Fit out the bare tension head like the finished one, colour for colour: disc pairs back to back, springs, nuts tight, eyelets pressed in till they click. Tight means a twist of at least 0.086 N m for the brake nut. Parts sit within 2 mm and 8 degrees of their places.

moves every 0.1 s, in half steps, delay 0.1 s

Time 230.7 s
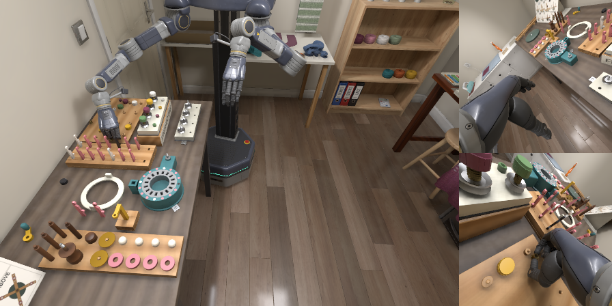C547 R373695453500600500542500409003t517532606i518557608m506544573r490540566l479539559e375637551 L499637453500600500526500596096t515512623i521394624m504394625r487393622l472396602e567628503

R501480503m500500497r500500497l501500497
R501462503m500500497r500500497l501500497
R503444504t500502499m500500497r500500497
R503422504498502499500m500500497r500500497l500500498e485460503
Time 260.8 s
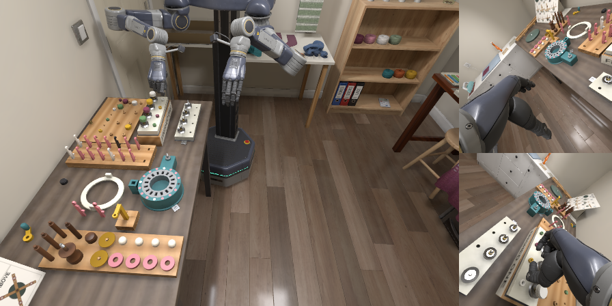C547 R421660488495600500504500400015t517526607i517568607m506543574r490540566l479539560e362605566 L499637453500600500526500596096t515512623i521394624m504394625r487393622l472396602e567628504

R395500488499508518500e488494534
R393498487499508518500e490496531
R393500487501506519500e494494524
R393500487501506519500e497492519
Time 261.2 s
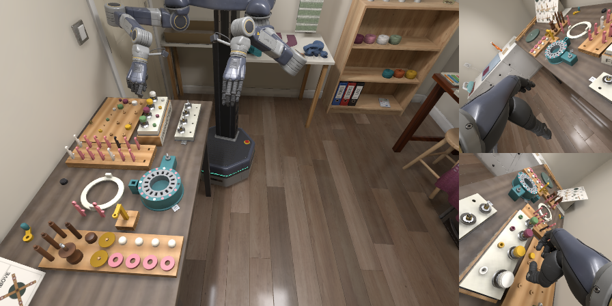C547 R397660485482598501497501400015t517526607i517568607m506543574r490540566l479539560e359604575 L499637453500600500526500596096t515512623i521394624m504394625r487393622l472396602e567628504

R393498487499508518500e497496514
R396500486500508516500e497500510
R396502486500508516500e499504502
R395506488499508518500e499506502
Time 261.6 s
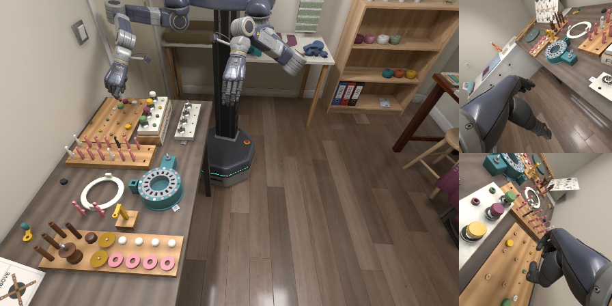C547 R373660482470595503492501400015t517526607i517568607m506543574r490540566l479539560e358603578 L499637453500600500526500596096t515512623i521394624m504394625r487393622l472396602e567628504

R397518489499508518500e499512497
R402532487500506516500e500522488
R411550488e499536486
R421566491e499546490
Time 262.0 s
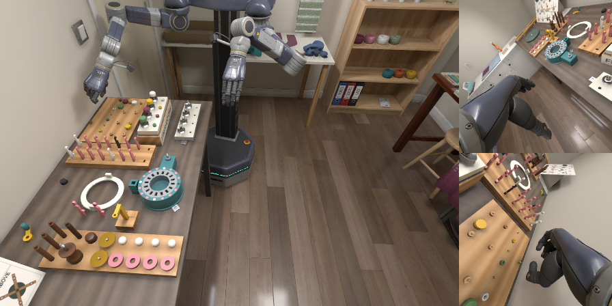C547 R349664479459591506486500401015t517526607i517568607m506543574r490540566l479539560e358605578 L499637453500600500526500596096t515512623i521394624m504394625r487393622l472396602e567628503

R430578494499500502500e500554488
R444580494e503554481
R465570497e505544487
R484552500
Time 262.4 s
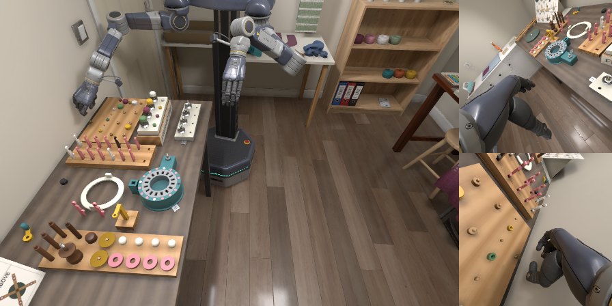C547 R333680477457590507486501401015t517526607i517568607m506543574r490540566l479539560e358616576 L499637453500600500526500596096t515512623i521394624m504394625r487393622l472396602e567628503

R495526502
hold
hold
hold
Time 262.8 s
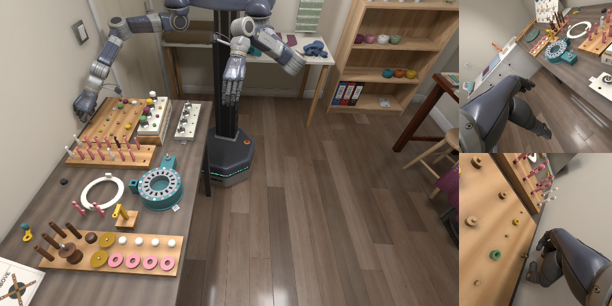C547 R330688476457590506486500401015t517526607i517568607m506543574r490540566l479539560e359620575 L499637453500600500526500596096t515512623i521394624m504394625r487393622l472396602e567628504

R502510501
R504522502t500503499i500498499r500500499l500500499
R502528501t500506498i500495498m500500497r500500497l500500497
R502526501t500509497i501492497
